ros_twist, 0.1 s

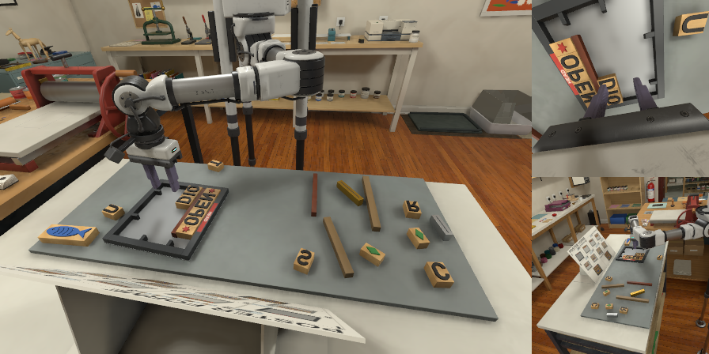R 717 -147 93, 0 0 -100, -11 -99 0, 45. Base. Camera 1160 203 469, -79 -16 -59, -17 98 -4

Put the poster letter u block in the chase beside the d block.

twist: {linear: {x: 0.072, y: -0.235, z: 0.023}, angular: {x: -0.02, y: 0.01, z: -0.19}}
gripper: {position: 0.045}
cmd_vel: {linear: {x: 0.000, y: 0.000}, angular: {z: 0.00}}
